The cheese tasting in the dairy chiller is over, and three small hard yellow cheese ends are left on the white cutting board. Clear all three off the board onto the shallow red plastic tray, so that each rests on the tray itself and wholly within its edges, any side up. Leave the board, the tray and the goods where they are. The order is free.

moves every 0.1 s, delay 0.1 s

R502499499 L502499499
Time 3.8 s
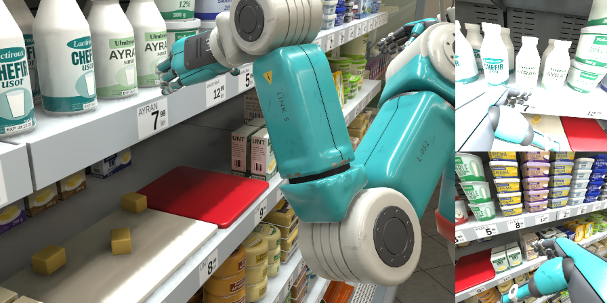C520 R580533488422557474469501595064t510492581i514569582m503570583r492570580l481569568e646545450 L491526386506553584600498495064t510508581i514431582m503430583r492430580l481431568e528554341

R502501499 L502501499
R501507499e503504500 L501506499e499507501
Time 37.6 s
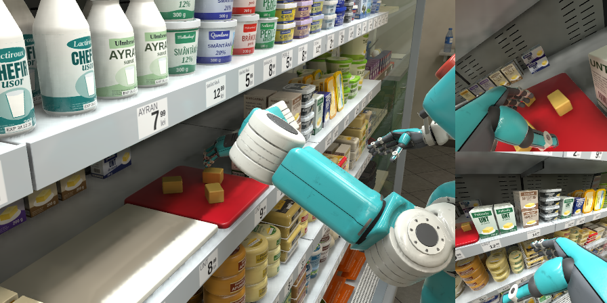C520 R581589488422557474469501595064t510492581i514569582m503570583r492570580l481569568e652594451 L504588473489589545597520484055t510502582i514437583m503437583r492437580l481436570e513554402

L544500497500511500500
L529499497500507500500
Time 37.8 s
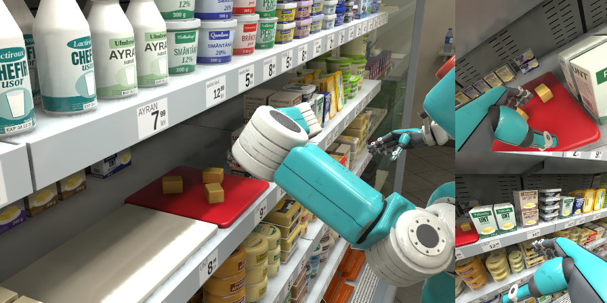C520 R581589488422557474469501595064t510492581i514569582m503570583r492570580l481569568e652595451 L514588473493589545595519476055t510502582i514437583m503437583r492437580l481436570e515553403

L515499497500504500500
L506499498
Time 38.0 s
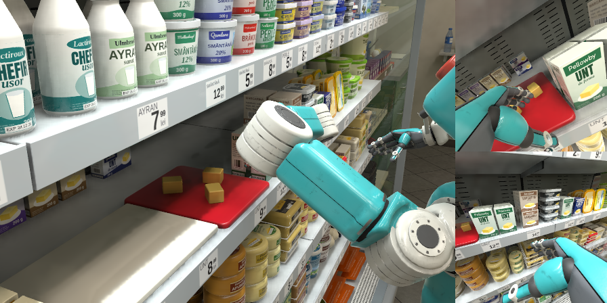C520 R581589488422557474469501595064t510492581i514569582m503570583r492570580l481569568e652594451 L520588472495589546594520472055t510502582i514437583m503437583r492437580l481436570e515552403

hold
L500500498
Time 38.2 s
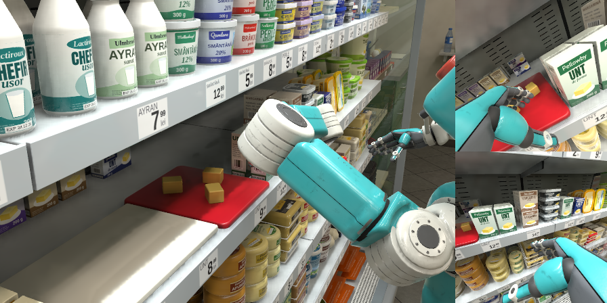C520 R581589488422557474469501595064t510492581i514569582m503570583r492570580l481569568e652594451 L520588472496589546594520471055t510502582i514437583m503437583r492437580l481436570e516552403

hold
hold
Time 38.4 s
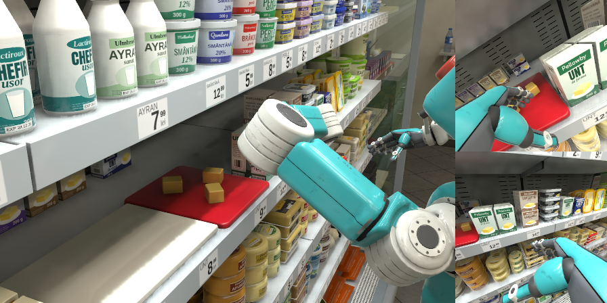C520 R581589488422557474469501595064t510492581i514569582m503570583r492570580l481569568e652595451 L520588472496589546594520471055t510502582i514437583m503437583r492437580l481436570e516552403

hold
hold
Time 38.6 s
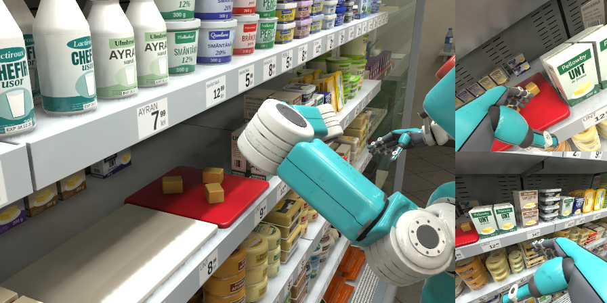C520 R581589488422557474469501595064t510492581i514569582m503570583r492570580l481569568e652594451 L520588472496589546594520471055t510502582i514437583m503437583r492437580l481436570e515552403

hold
hold
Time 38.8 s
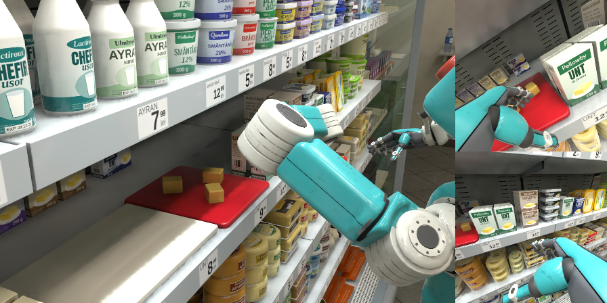C520 R581589488422557474469501595064t510492581i514569582m503570583r492570580l481569568e652594451 L520588472496589546594520471055t510502582i514437583m503437583r492437580l481436570e515552403

hold
hold
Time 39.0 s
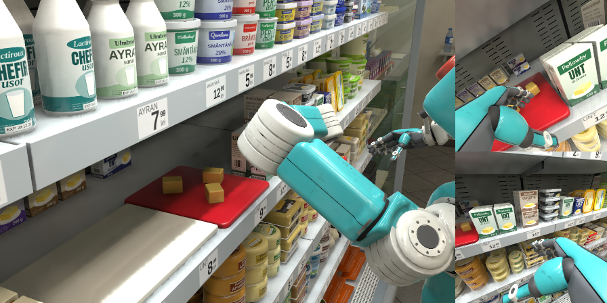C520 R581589488422557474469501595064t510492581i514569582m503570583r492570580l481569568e652594451 L520588472496589546594520471055t510502582i514437583m503437583r492437580l481436570e515552403

done
